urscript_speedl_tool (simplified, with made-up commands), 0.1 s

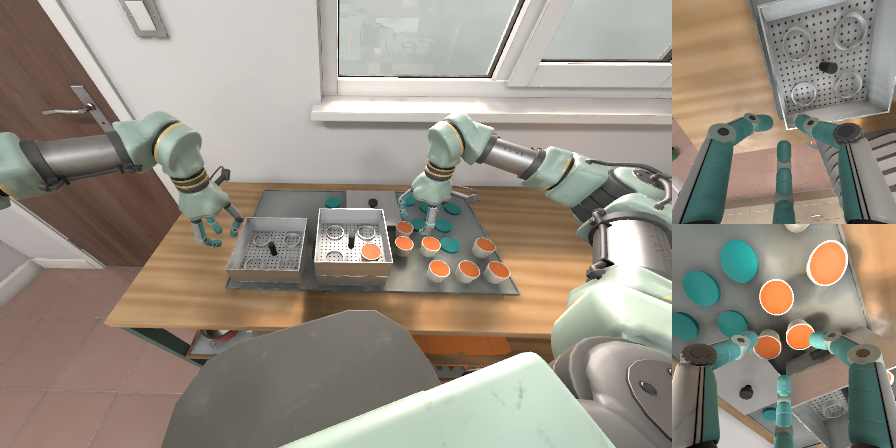R 232 446 435, -1 100 -1, -89 -1 -46, 67, tips 0 -42 147, 35 20 147, -36 21 147. L -278 417 358, 0 100 0, 96 0 29, 30, tips 0 23 147, 20 -12 147, -20 -11 146. Base. Camera 1296, 0 73 69, 100 0 0

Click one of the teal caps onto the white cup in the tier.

right: speedl(in_tool([0.005, -0.091, 0.035, 0.00, 0.01, -0.67]), a=5)
right: rq_move(135)
right: set_thumb([0.000, 0.000, 0.000])
right: set_index([0.000, 0.000, 0.000])
right: set_middle([0.000, 0.000, 0.000])
left: speedl(in_tool([0.000, 0.000, 0.000, 0.00, 0.00, 0.00]), a=5)
left: rq_move(200)
left: set_thumb([0.000, 0.000, 0.000])
left: set_index([0.000, 0.000, 0.000])
left: set_middle([0.000, 0.000, 0.000])
set_base([0.000, 0.000, 0.00])
